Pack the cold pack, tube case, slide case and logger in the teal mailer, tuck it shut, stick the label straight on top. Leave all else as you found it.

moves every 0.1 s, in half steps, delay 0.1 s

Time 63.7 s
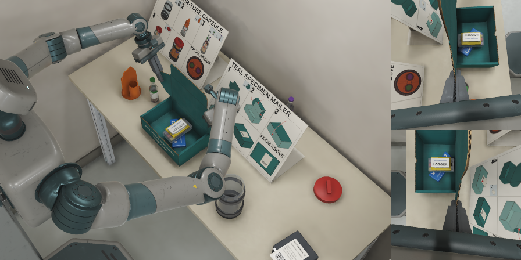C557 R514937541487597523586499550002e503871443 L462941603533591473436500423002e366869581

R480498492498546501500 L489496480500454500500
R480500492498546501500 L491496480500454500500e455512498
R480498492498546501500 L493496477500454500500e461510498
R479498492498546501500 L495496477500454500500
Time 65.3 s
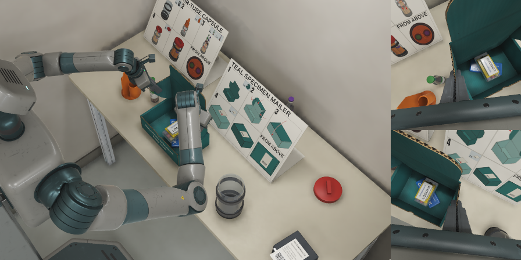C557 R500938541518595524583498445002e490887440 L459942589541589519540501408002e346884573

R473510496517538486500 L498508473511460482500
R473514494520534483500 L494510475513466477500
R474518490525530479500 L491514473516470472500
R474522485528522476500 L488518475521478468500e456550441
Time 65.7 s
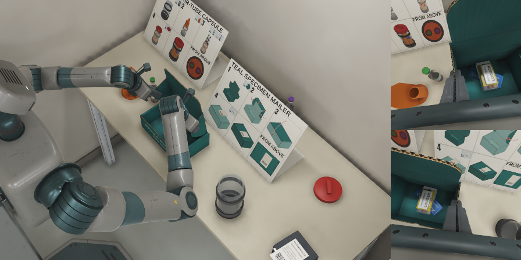C557 R496940541532591528568499427002e483894439 L459944585545582535560501420002e344892565

R474526483529516472500e464548448 L486522477525484467500
R477530480530510469500e466546442 L485524480527490466500
R479534480529506467500e464544440 L486526482527494466500
R481534481531504467500e461542439 L486528483529496465500
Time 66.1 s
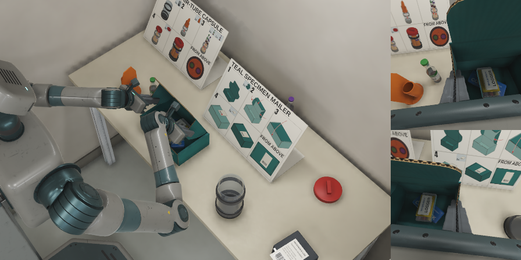C557 R491944539549578539561501421002e476902431 L457948582556566550567498426002e335901554

R483536480529502465500e461538443 L485528486529498465500
R484538482529500465500e460534448 L486530488531498465500
R486538483527500468500e461530456 L487530487527500468500
R489528487520500477500 L490522489520500479500
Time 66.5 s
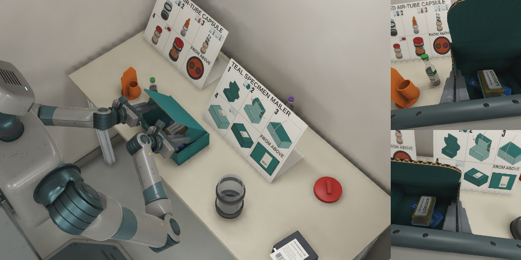C557 R488950537563558551561503421002e470909421 L455953580568543560567496426002e326909540

hold
hold
hold
hold
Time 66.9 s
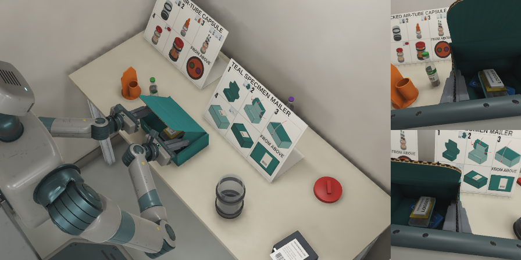C557 R487952536567550555562504421002e466912417 L454955579570534562567497426002e324913530

hold
hold
hold
L502498499
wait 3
R501502496500500500522
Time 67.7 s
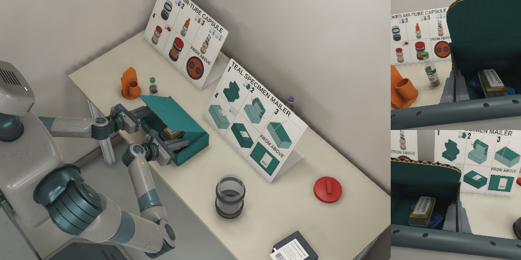C557 R487952535567550554561503421002e466912417 L454955579571534562567497426002e324913530

hold
hold
hold
R496494495
R474478479
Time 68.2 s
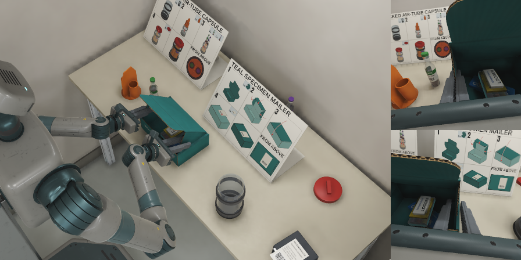C557 R487953535567550554561503421024e466912417 L454955579570535562567497426002e324913530

R449460460
R432442451498500501500e481512475
R428428452496502501500e482510485
R432412465493500504500e488504508
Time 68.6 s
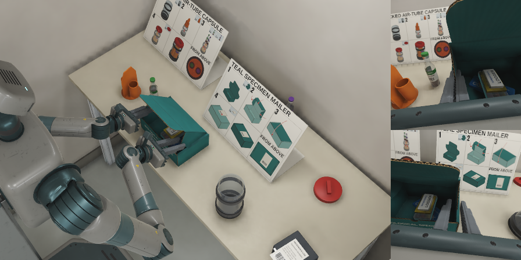C557 R480947530567551554561503421024e464913414 L454955579570535562567497426002e324913530

R439396480488498508500e491498530
R445388493485496511500e492492553
R451386503483496512476e490488575
R462398531483496514500e488480600
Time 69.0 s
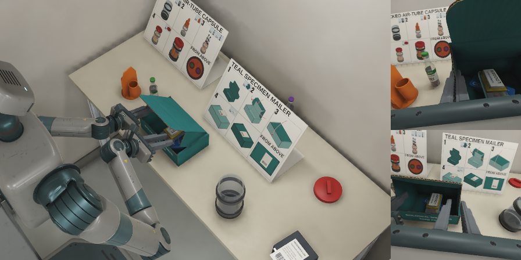C557 R468929526563558551563501422023e461913420 L454955579570535562567497426002e324913530

R475412560484498516500e487470622
R488432586487500517500e483460630
R493452595486500515500e481456624
R495488590488500514500e479462597
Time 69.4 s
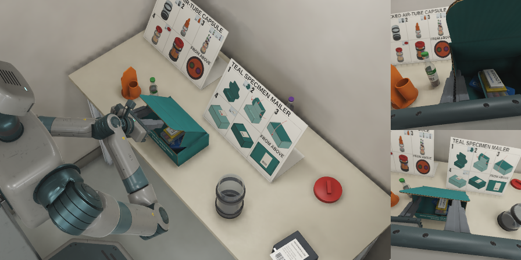C557 R465916534558567547564500423000e460909435 L454955579570535562567497426002e324913530

R497518575491500511500e480474567
R489538544494500508500
R482542514
R474544490
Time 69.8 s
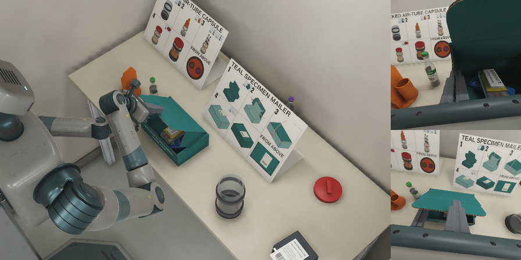C557 R464917548553574542563499423000e456904449 L454955579571535562567497426002e324913530

R472544478
R473548475
R478554478
R484560484e491516473
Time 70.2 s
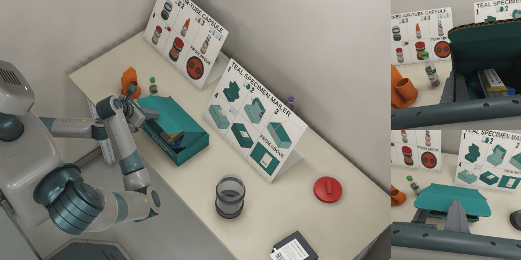C557 R459924547552574542563499423000e453907445 L454956579571534562567497426002e324913529

R493562490e496512476
R503562497
R509560501
R509544503 L499496498
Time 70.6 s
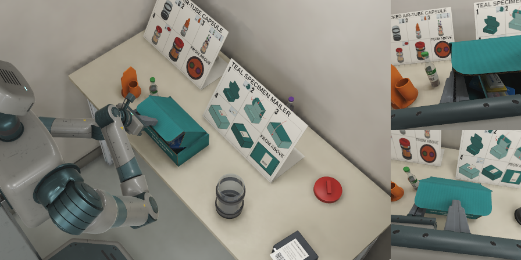C557 R458934545552574542563499423000e451910441 L454956579571534562567497426002e324913530

R506522500
R498490494
R489466487 L499496498500498500522
R489464487
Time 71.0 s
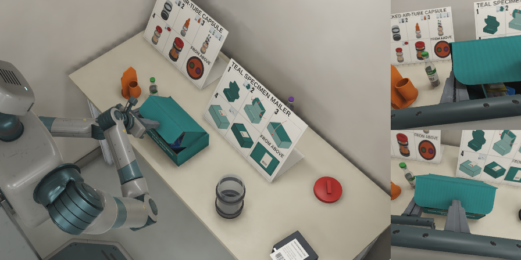C557 R459939546552574542564499423000e451910440 L454955579571535562567497426002e324913530

hold
hold
L496498493
L472486473
